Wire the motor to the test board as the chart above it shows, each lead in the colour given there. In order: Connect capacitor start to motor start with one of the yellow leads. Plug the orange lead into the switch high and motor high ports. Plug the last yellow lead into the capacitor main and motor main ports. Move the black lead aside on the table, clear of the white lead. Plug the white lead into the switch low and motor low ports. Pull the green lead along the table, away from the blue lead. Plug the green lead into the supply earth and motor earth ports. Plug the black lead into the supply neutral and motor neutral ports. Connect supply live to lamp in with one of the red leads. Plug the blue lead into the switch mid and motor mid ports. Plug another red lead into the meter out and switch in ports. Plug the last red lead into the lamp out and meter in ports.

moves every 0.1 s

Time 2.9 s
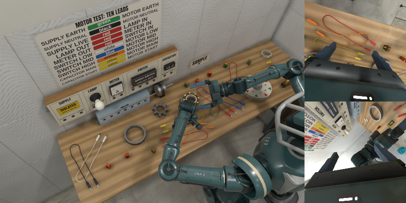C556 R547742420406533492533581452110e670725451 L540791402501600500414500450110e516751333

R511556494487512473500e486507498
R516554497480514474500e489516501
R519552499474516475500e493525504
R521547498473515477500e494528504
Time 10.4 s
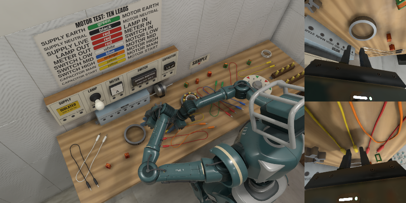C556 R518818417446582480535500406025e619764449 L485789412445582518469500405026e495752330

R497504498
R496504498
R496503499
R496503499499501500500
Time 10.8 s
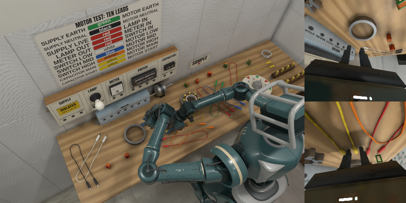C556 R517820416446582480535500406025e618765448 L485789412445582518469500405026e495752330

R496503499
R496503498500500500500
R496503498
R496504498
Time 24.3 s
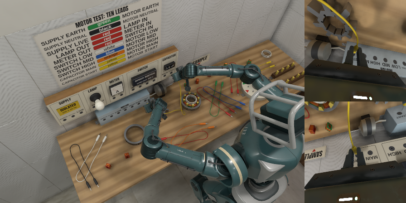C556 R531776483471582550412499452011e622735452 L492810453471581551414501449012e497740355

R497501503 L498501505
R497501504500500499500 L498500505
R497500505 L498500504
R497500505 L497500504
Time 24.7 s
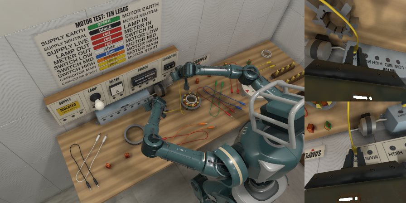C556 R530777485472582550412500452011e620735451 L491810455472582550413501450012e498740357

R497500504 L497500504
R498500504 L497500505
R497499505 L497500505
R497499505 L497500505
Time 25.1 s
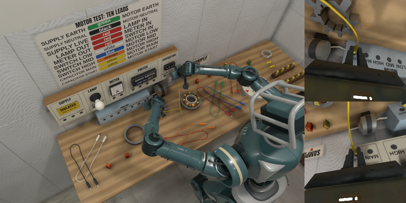C556 R529777487472582550412500452011e618736449 L490810457472582550413501450012e498740359

R496499506 L496500507
R496500507 L496500507
R496499507 L497500506
R496499507 L496500507
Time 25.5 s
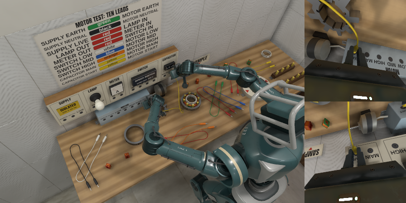C556 R528777488473582550412500452011e617736448 L490810458472582549413501450012e499741360

R495499508 L495500509
R494500510 L494500510
R493500511501499502500 L493500511
R499502502500500500500 L499502501500500500500
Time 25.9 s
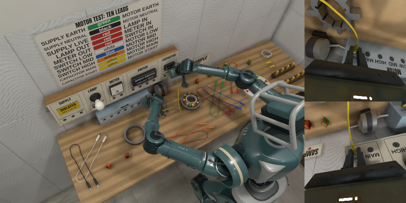C556 R527777489473583549412500452011e615737446 L489810459472583549413501450012e499741362

R499501500501500501500 L499501502501500500500
hold
R499500500
hold
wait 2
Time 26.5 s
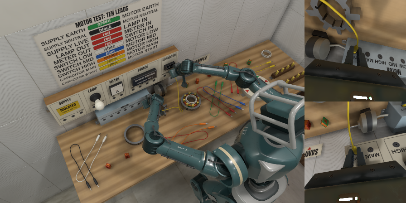C556 R527777489472582549412500452011e616737447 L489810459473583549413501450012e499741361

R500499499501500501500 L499500501501500501500
hold
hold
hold
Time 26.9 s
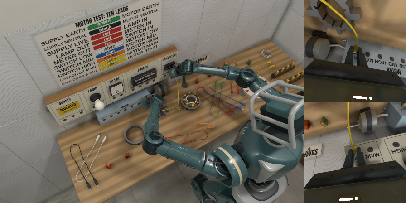C556 R527777489472582550412499452011e617737448 L489811459472582550413501450012e499741361

L500500500
hold
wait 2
R500499499500499500515 L500500500500500500514
hold
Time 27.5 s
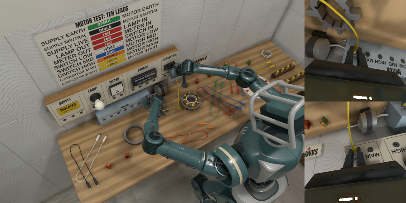C556 R527777489472582550413499452012e617737448 L489811459472582550413501450012e499741361

hold
R501500500
hold
hold
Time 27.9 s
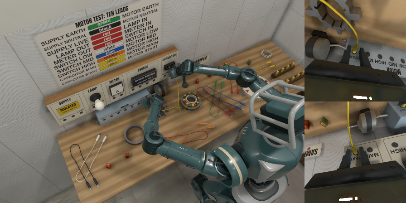C556 R527776489471582550413499451026e617737448 L489811459472582550413501450026e499741361

R501497498 L501496498
R505488493 L504488492
R509478485 L508477485
R514469476 L513467477
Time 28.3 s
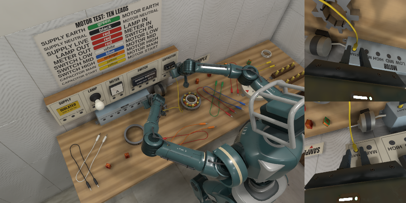C556 R529772486471582550413499451026e620734450 L491806456472582550413501450026e498739357

R519468468 L516462471
R523476461500501499500e520479509 L519464465e497483465
R528486459e520482509 L524469464500502500500
R535493462500503499500 L530474467499509500500
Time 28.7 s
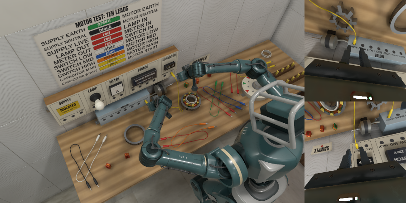C556 R539761470472582550413499451026e628725454 L499790442472582551413501451026e496732342

R542497471500506499500 L534478475499516500500
R549501484500510499500 L535483485499521500500
R554503496499512500500 L534488493500524500500
R556505504499514500500e536497514 L532491499500525500500
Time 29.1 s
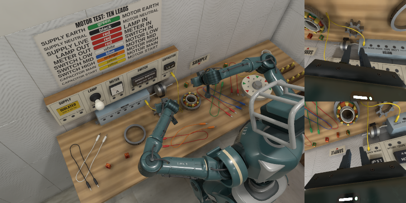C556 R559760462478581554407499463026e640723461 L514782435487582556403500478026e496732333

R556506508499515499500e538498513 L531492502499525500500
R555506511500515499500e538496510 L532493503500525500500
R556507513500515499500e540490506 L533494505500525499500
R556508514499515499500e542487502 L534496508500524500500
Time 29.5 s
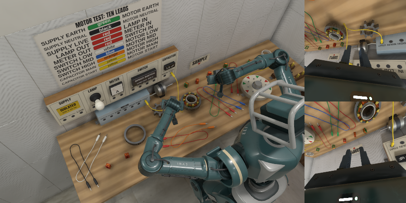C556 R582762467490581557401500483026e657720465 L527779436509582557401500514026e496732334

R554509514499516499500e541489500 L535497513500524500500
R554511515499518499500e539496500 L537499516500525500500
R552513517500518499500e537496498 L539500519500525500500
R549515518500519500500e534498497 L540502523500525500500
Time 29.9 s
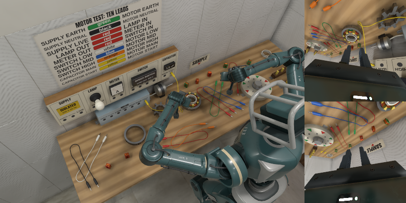C556 R605767473504582557400500507026e674718465 L543779443528582550413500549026e497730346

R544517518500519500500e528505499 L542503527500525500500
R538519518499519500500e522511501 L542505530500524500500
R533521519499519500500 L543506532500523500500
R529522520500519499500 L543506532500523500500
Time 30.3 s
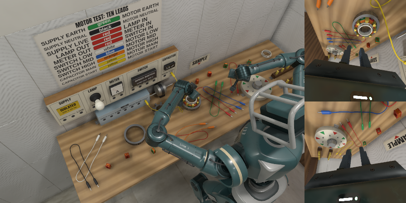C556 R622775482520582553406500535026e685721465 L561780455544582536436501577026e503733368

R526524519500519499500 L543506532501523500500e530511553
R524523519501519500500 L542506532501523500500e535511550
R523521517501518500500 L538505530501522500500e538512546
R519517513500514500500 L530505524501517500500
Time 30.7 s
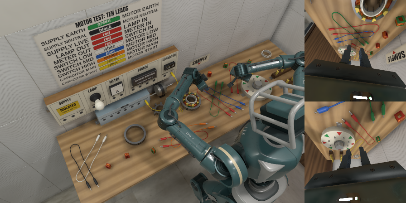C556 R633785490535582546420500560026e688727466 L579783469554582519466501594026e518738390

R512511509500509500500 L520503516501511500500
R505505504 L509501507
R501501501
L499500500
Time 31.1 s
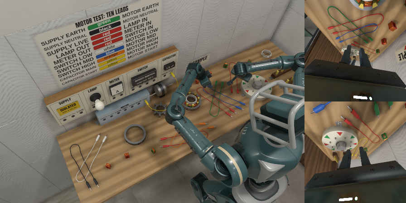C556 R636788492538582543425500566026e689729467 L585784473556582514475500597026e524740396

hold
B500501500
B497504500
B493509500
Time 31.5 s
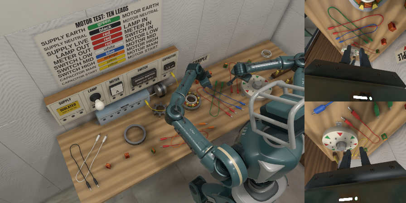C556 R636788491538582543425500566026e689729466 L584784472556582515475500597026e524740395

B488515500
B485520499
B481524499
B478528500
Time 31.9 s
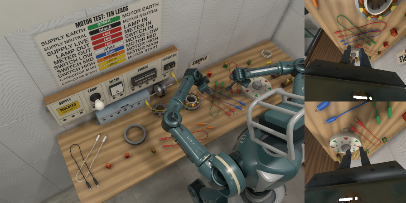C556 R632788481538582543425500566026e685729457 L580784462556582515475500597026e520740386

B476531500
B474534499
B472536499
B471537499
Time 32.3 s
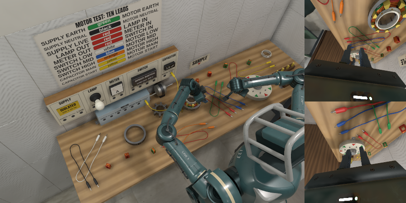C556 R625788463538582543425500566026e679729440 L573784444556582515475500597026e513740369

B472537500
B473536500
B474534499
B475532499
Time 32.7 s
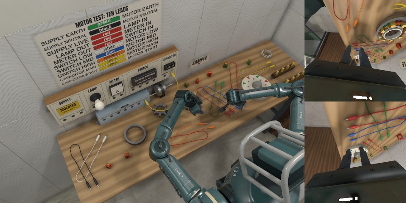C556 R618788445539582543425500566026e671729421 L566784427556582515475500597026e506740351

B477529499
B480525500
B484521500
B488516500
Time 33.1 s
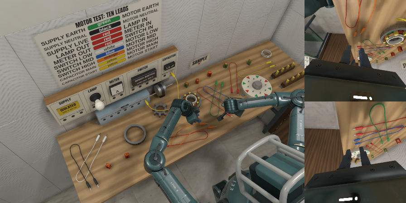C556 R613788433538582543425500566026e666729408 L561784414556582515475500597026e501740338

B491511499
B495506500
hold
hold
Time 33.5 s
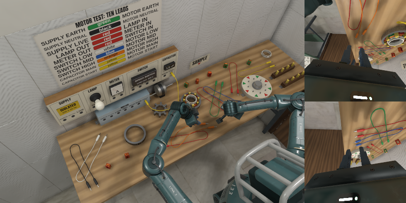C556 R612788430539582543425500566026e665729404 L560784412556582515475500597026e499740335

hold
hold
hold
hold
L506507503
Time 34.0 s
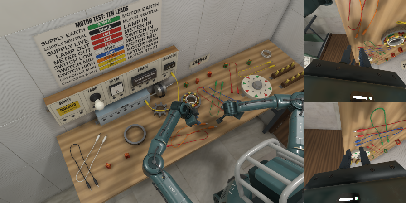C556 R612788431538582543425500567026e665729404 L560784412556582515475500597026e499740335

L512515507500501500500
L519525511500502500500
R501501500 L524531513500503500500
L526535512
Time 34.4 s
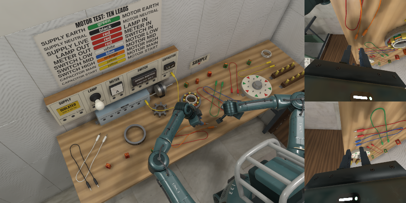C556 R612788430539582543425500567026e665729404 L568793416556582513478500598026e506746340

R501501501500501500500 L526536511500501501500e526517514
L526537508e525516512
R500501500 L525536506e523518510
L520529505e518517505
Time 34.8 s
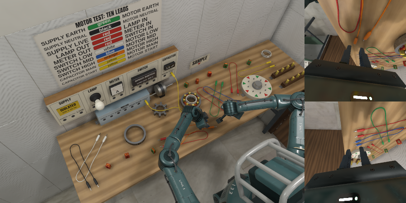C556 R613789431539582542426500567026e665729404 L579809420556582512479500598026e517754345

L514521503e513512503
L507511502e507506501
Le502502500
L500500500
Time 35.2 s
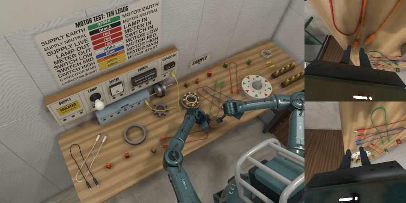C556 R613789431539582542426500567026e665729405 L583815421556582512479500598026e521757346

hold
L500500500500500500494
L500502500
L501504500
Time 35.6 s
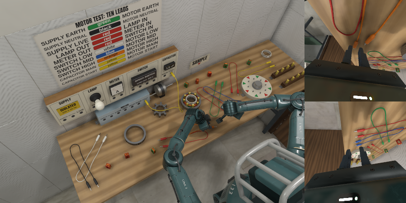C556 R612789431539582542426500567026e665729404 L583815420556582512479500598020e521757346

L502505500500501500500
L502505500
L503505499
L503505499
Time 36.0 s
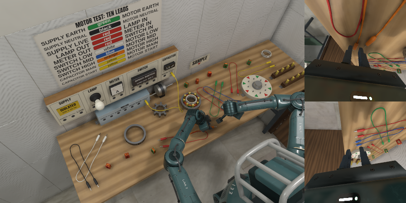C556 R613789431539582542426500567026e665729404 L584817420556582512480500598020e522759346

L503505500500501500500
L503505501
L503505501
L504504500
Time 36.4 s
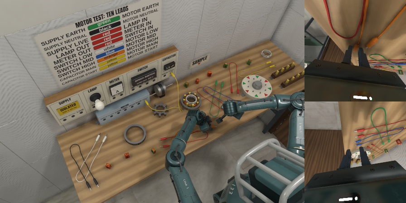C556 R613789431539582542426500567026e665729404 L585819420556582511481500598020e524760347

L504504500
L504504501
L504504501
L504503501
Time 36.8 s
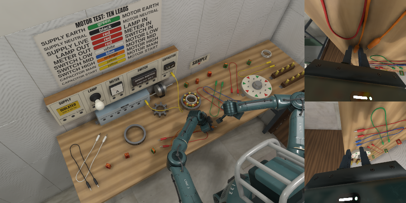C556 R613789431539582542426500567026e665729404 L587821421556582511481500598020e525761347

L504503501
L504504501
L500500500
hold
